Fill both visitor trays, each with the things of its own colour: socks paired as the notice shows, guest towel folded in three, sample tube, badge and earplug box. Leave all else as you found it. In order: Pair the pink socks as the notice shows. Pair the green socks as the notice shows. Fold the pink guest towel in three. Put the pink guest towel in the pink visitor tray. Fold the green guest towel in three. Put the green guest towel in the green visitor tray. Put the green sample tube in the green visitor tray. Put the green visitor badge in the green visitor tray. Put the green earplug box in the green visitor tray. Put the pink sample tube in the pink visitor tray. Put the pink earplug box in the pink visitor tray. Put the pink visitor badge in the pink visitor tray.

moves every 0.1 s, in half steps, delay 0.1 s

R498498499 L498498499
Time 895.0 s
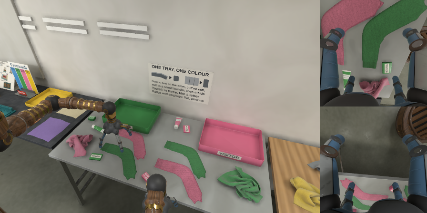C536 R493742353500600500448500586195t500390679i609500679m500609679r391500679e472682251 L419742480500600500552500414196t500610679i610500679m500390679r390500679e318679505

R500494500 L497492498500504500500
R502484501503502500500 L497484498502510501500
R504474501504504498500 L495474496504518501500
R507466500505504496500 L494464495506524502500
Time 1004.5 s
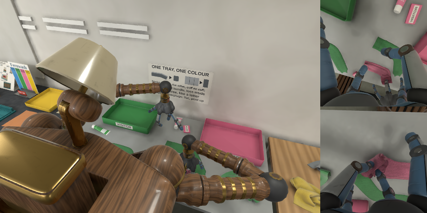C536 R538759422503600495455506589004t500489680i616500677m499513680r385500677e605672351 L505719502500600500565500576062t500541679i646500658m500459679r354500658e402655491

R484492518487484491500
R484496518487484491500
R483498517489484492500
R483500517489486492500
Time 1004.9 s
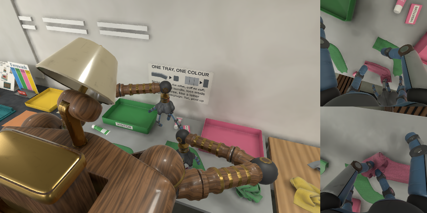C536 R535758426511598486445518582004t500489680i616500677m499513680r385500677e603669367 L505719502500600500565500576062t500541679i646500658m500459679r355500658e402655491

R484502515487486491500
R484504515488484489500
R483506517490484490500
R484506515490486490500e468494565
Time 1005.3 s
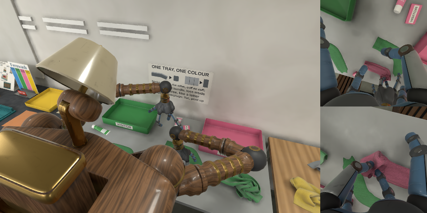C536 R533759430519596478438529573004t500489680i616500677m498513680r385500677e598668382 L505719502500600500565500576062t500541679i646500658m500459679r355500658e402655491

R482506514490486490500
R483508513490484490500
R485512511491484489500
R486514509491486489500
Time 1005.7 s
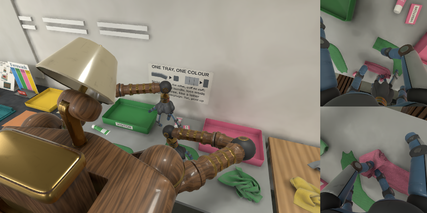C536 R530761433529592473432539562004t500489680i616500677m498513680r385500677e591667395 L505719502500600500565500576062t500541679i646500658m500459679r355500658e402655491

R487514508493488490500e463496552
R488512506494490491500e469482547
R489508505495492494500e471482541
R492506501496494495500e479486529
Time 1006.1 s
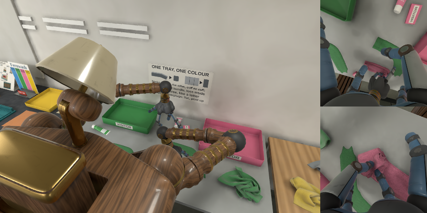C536 R528764436539588471430548553004t500489680i616500677m497513680r385500677e584666406 L505719502500600500565500576062t500541679i646500658m500459679r355500658e402655491

hold
R497498500
hold
hold
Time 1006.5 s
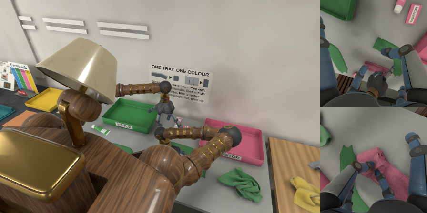C536 R527765436541586471430551550004t500489680i616500677m497512680r385500677e581664409 L505719502500600500565500576062t500541679i646500658m500459679r355500658e402655491

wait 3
Rr499500500
Rt500510492i508500496m503484489r492500496
Rt500498497i519500489m503499496r480500489
Rt500490498i523500486m503509499r478500486
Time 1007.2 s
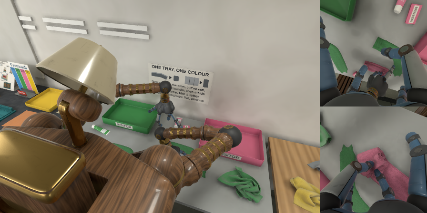C536 R527765436541586471430550550005t500487680i619500676m497512679r381500675e581664409 L505719502500600500565500576062t500541679i646500658m500459679r355500658e402655491

Rt500490499i520500487m503512500r479500486
Rt500490500i514500490m502512501r485500489
Rt500496501i509500493m501506501
Rm500501501
